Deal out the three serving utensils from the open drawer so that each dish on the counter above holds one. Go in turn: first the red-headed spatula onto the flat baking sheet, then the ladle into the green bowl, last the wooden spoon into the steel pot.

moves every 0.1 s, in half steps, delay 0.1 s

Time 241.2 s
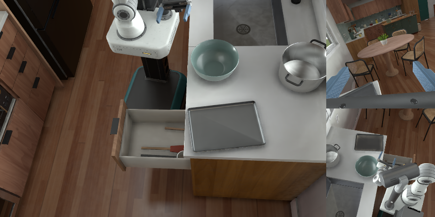C560 R488727479477507403406522524110e436657541

hold
R493508495503506497500
R484520490510516491500
R471538481519530481500
R456556474527546473500
R446566468529560466500
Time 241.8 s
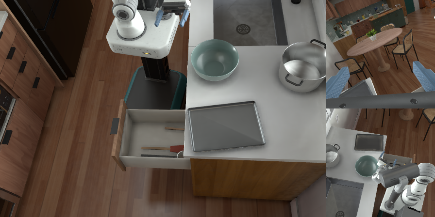C560 R484733477463518409413528540110e438658540

R445572470529568461500
R448570473525572460500
R451568476521572459500
R454566475517574459500
R457564478514576460500
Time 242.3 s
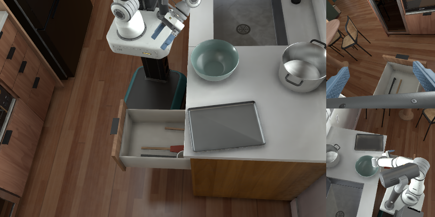C560 R470751470432554451467536587110e446659533

R459562477511576464500
R463560478508576465500
R466560477506578466500
R468558478506578466500
R468556476503578469500
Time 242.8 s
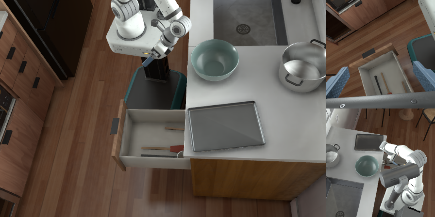C560 R460767464438579505542528586110e450662519

R469556474502580471500
R471556473503580473500
R472556471502582475500
R473554469502582477500
R474554467502582477500
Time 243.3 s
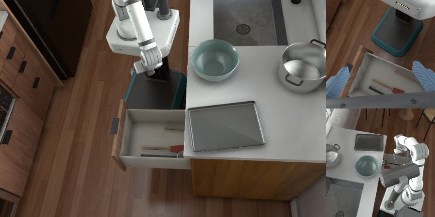C560 R452782457477589539594509534110e444667501

R474554465503582480500
R473554463504582482500
R471554462505584485500
R470554460505584485500
R469556457507584486500
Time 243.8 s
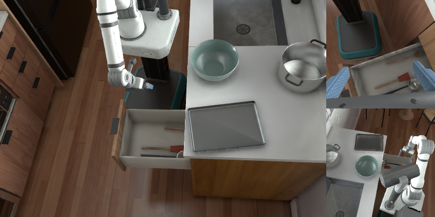C560 R445796448525587542591493460110e431674486

R467556454509584486500
R466556452510584489500
R464556451512582490500
R462558452512580490500
R460558452513578492500
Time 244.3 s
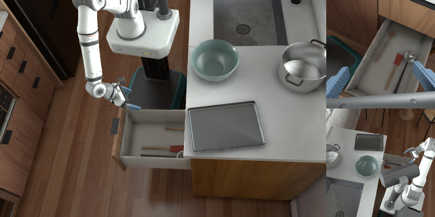C560 R436811436558580517538493408110e415684475

R465548460511564493500
R477532470508546496500
R487518483505526498500
hold
R498502499500502500500
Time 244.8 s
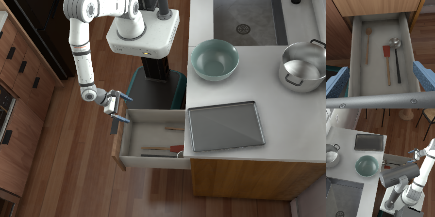C560 R429820428565576497494500400110e405692469

hold
hold
hold
R507514498500500500495
R516532497499500497482
R527560495500500494500
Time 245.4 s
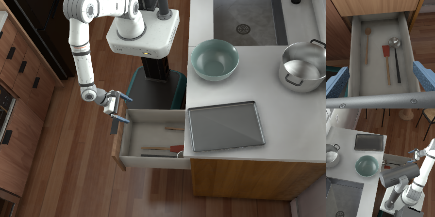C560 R430821427564576496494500400107e405693468

R535580491499500491480
R539596491500500489500
R542602490500500489480
R542604490499500491500
R544602490498500493481
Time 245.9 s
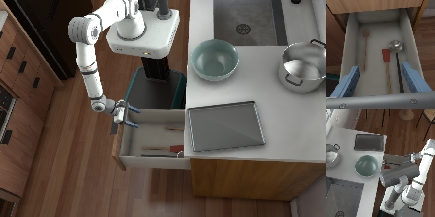C560 R439842425570571496494501400069e406712455

R544602490498502495500
R542604490499502496485
R541604491
R541604491500500500494
R542604490499500502500
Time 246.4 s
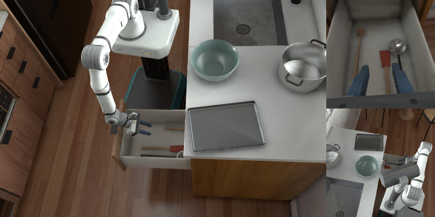C560 R450870422574568496494501400039e411739444

R540606489499500504500
R540606489499502504500
R538604490499502504500
R533600491
R529594491
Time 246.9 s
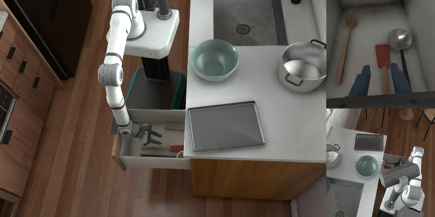C560 R460897420572569496494500400035e420765442

R522572493
R512548496
R505522498
hold
hold
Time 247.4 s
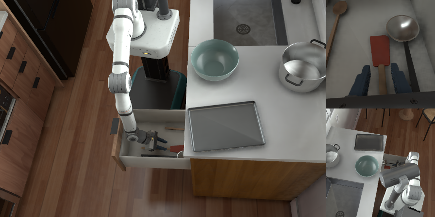C560 R465914418572569496494500400035e425783444

hold
hold
R500510500
R500522500
R500532500
R501532498
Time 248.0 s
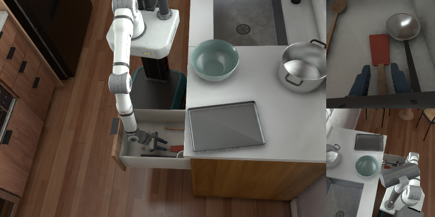C560 R465916418572570495494500400035e425785445

R500530500500498500500
R500522500
R500512500
hold
hold
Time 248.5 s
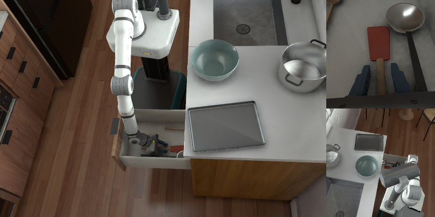C560 R465923418572569496495500400035e425793448

R499500502500500500465
hold
hold
R500500500
hold
hold
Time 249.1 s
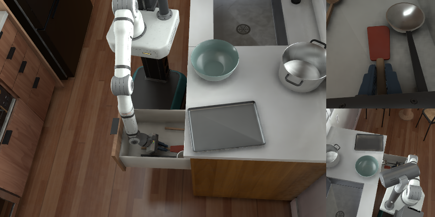C560 R465923418572569496495500400014e425793448

hold
hold
R500490506502496501500
R499476515504490501500
R499450521503484503500
R499428525504482501500
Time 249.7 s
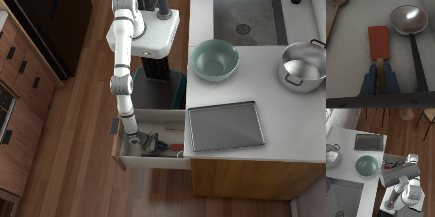C560 R465919420571570500499501400013e425790447

R497406520504484499500
R495394515503488497500
R492386504502492494500
R492386497501498490500
R493386491500502489500
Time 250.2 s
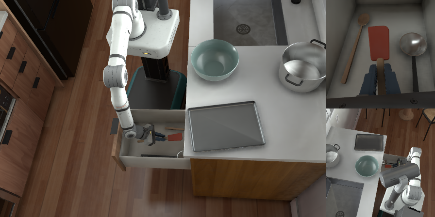C560 R464894423572569509510503401013e424766442

R491386488500504489500
R492384487498504489500
R492386487498504487500
R492386487498504487500
R494386487500502487500
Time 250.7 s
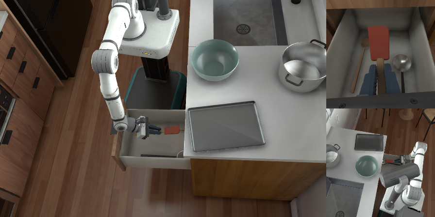C560 R462864420579561505506501400013e419741443

R497386486498502487500
R499386485499504485500
R502386484499504485500
R506386483499504485500
R514388484499504485500
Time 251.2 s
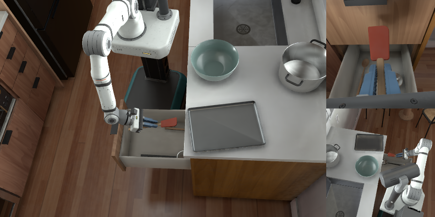C560 R461835416586551502502499400013e416720449

R526390482498502487500
R545400480499500491500
R562410480
R578428479502500501500
R590442481502498507500
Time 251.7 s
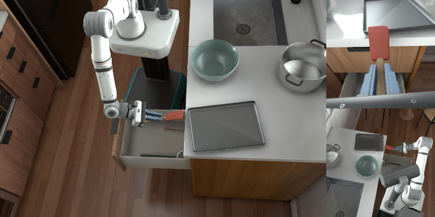C560 R472809411589545500501498400013e422703457

R598458480500498511500
R604466482500496513500
R606474483500496513500
R606478483500496513500
R606482483500498511500
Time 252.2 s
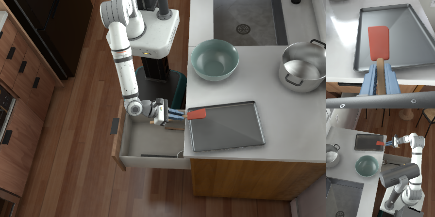C560 R498799406584554503504499400013e439696463

R606484483500498511500
R606486483499498510500
R606486483499496508500
R603488484500496506500
R593492484500498506500
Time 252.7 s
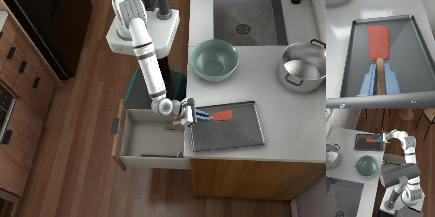C560 R526796401579561506508500400013e455699465

R572494490498498506500
R547494493
R523496495499500502500
hold
hold
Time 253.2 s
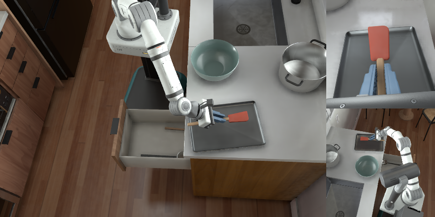C560 R540794398576564507509500400013e464704465

hold
hold
R510512501499500502500
R525528502499500504500
R545544505499498508500
R553554506500498513500
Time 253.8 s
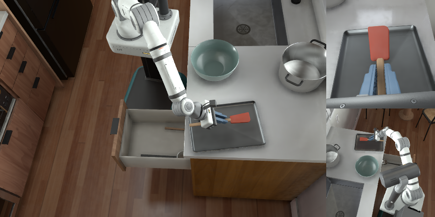C560 R543798399575566507509500400013e465705464

R538552505
R516544502499502504500
R501532498
R500526500501500498522
R502516501501500498500
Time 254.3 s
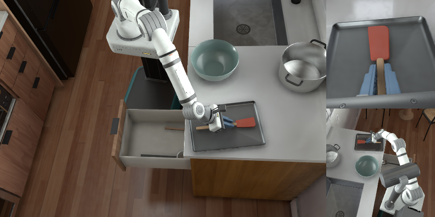C560 R549810399571570506509500400013e472714462

hold
hold
hold
hold
hold
hold
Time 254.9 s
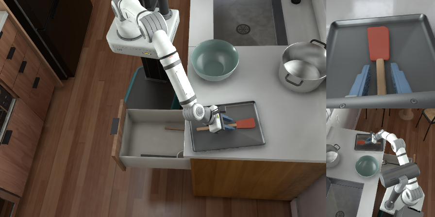C560 R549811399572569507509500400035e472715462

R491486501498502499500
R479470499499504497505
R454456498499504496500
R429454498500506494506
R407460499502506494500
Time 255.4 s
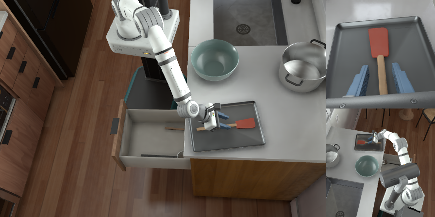C560 R543805399573568504506499400041e469710463

R395472503504506495500
R390484505504506495500
R388494505503508497500
R387502506503506497500
R389510507501506496500
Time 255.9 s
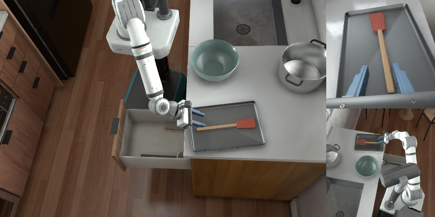C560 R515799400577564501500502400041e453698465

R395530509501506496500
R403548510499508497500
R420572510498506499500
R436588507498506499500
R451600506497504501500
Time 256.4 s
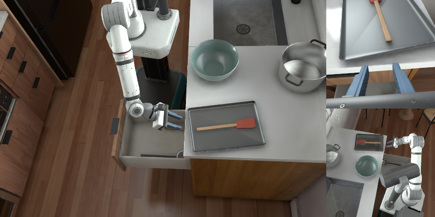C560 R491811403578562496494501400041e440698461

R462606506496504501500
R470608506496504501500
R476610506496502501500
R478610507496502501500
R481610506496502501500
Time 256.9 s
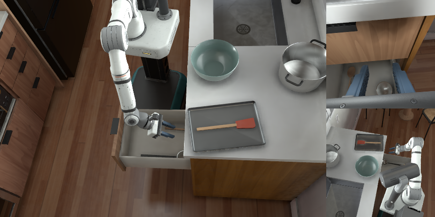C560 R482839404578562492491498400041e435716450

R483610505496502499500
R485612505496502499500
R485612507494500498500
R485610505494500498500
R486610503494500498500
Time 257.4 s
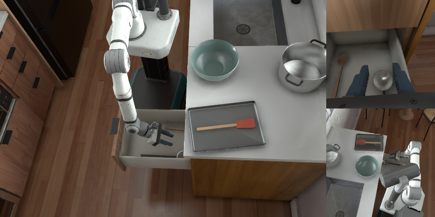C560 R478868406579560489491494401041e432742442

R485610501494500498500
R485610499492498497500
R484608496492498497500
R486604497493498495500
R487594495495498496500
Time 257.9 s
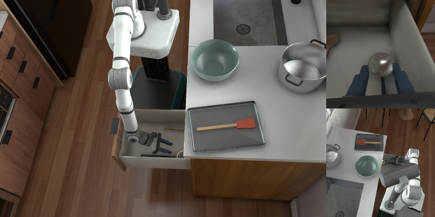C560 R474897406581557487492489401041e428772442

R489572494496498499500
R493548495496498499500
R497524497
R498508499
hold
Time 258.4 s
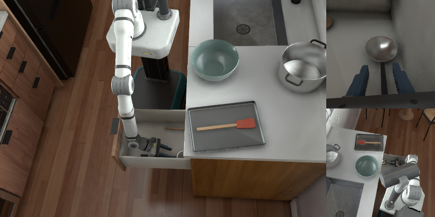C560 R472911405582555487494486401041e426792447

hold
R503510499
R504522499
R504530501
R504532499
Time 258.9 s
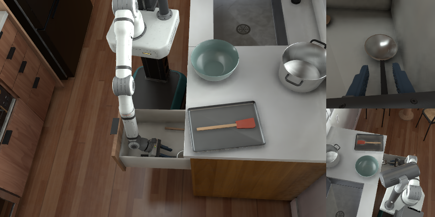C560 R473914405582555487493486401041e426795448

R504530501
R502522501
R500512500
hold
hold
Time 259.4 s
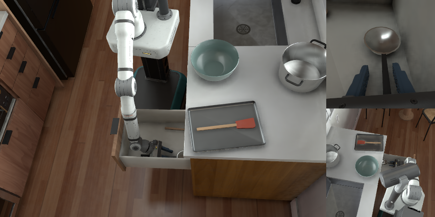C560 R473920405582555487493486401041e427803452

R500498500500500500460
hold
hold
hold
R500500500
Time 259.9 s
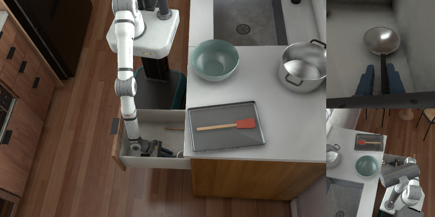C560 R473920405582555487493486401017e427803452

hold
hold
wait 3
R499486502
R499468504501500503500
R498438506503500503500
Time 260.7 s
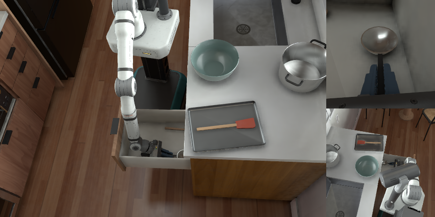C560 R473919405582555487493486401010e427802451

R495416515504498501500
R489400524506498502500
R486394533506498502500
R486390540506498502500
R485390543506496502500
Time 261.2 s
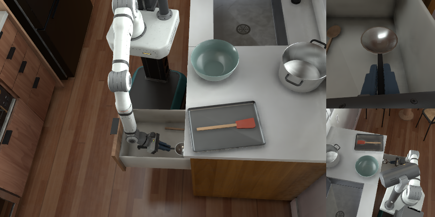C560 R471898410580558489494489401010e426774443

R482390545506496500500
R480390544506498500500
R481390542504498499500
R483388541504496499500
R483388541
